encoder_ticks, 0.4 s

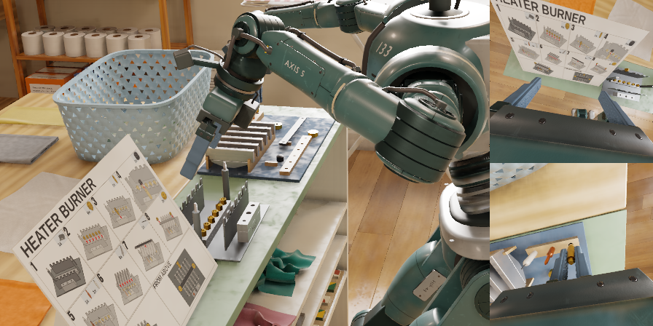R joints 83 63 -97 44 98 -78 -13, 477 -618 64, 1 0 -100, -13 -99 0, 14. L joints 0 102 27 128 98 -81 39, 386 336 313, 47 -3 -88, -7 -100 -1, 110. Torso joints 374. Base. Camera 88 1441 792, 19 -90 -40, -98 -18 -5
2994,2769,945,2543,3158,1156,1899,14,2049,3204,2354,3507,3167,1121,2495,110,374,0,0,2048

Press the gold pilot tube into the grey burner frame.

3105,2838,977,2734,3091,1036,2025,0,2050,3204,2354,3507,3167,1121,2495,110,374,0,0,2048
